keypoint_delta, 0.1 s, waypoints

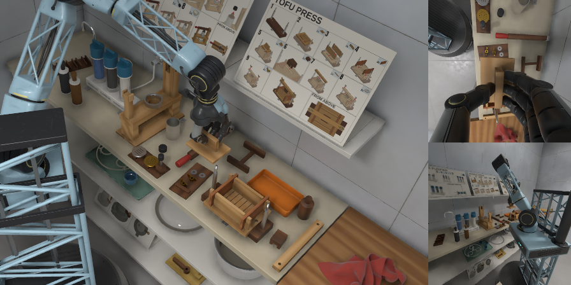R 82 1124 1176, 10 98 15, 68 -17 71, 10, tips 0 -19 175, 30 14 178, 0 14 178, -30 14 177. Camera 1422, 6 70 71, 100 -9 0

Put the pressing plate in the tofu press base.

R518509481514497511500499497t500520491i500489496m500489496r500489495
